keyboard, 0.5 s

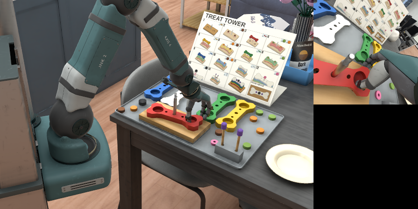R 158 786 1142, -6 100 -5, 80 7 60, 51, tips 15 14 124, 24 80 126, 7 80 125. Base. Camera 834, 1 54 84, 100 -2 0

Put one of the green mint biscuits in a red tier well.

> a3 s7 e1
